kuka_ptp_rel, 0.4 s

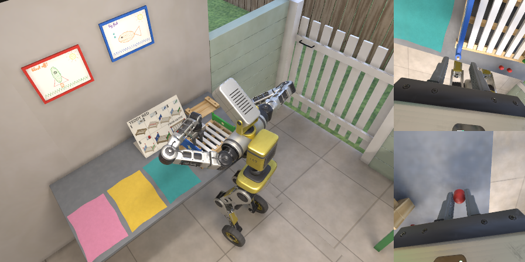R joints 91 94 -125 137 64 -68 56, 234 -337 37, -1 0 -100, -15 -99 0, 23. L joints 119 45 -96 129 115 -88 76, 301 133 272, 0 0 -100, -12 -99 0, 45. Torso joints 401. Base. Camera -465 923 1606, 46 -48 -75, -77 -63 -7

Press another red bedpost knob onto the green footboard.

R: PTP_REL {A1 6.03, A2 2.73, A3 11.51, A4 3.58, A5 12.79, A6 -12.68, A7 -2.90}
R: GRIP(0.0)
L: PTP_REL {A1 -0.03, A2 -0.01, A3 -0.02, A4 -0.06, A5 -0.02, A6 -0.01, A7 -0.05}
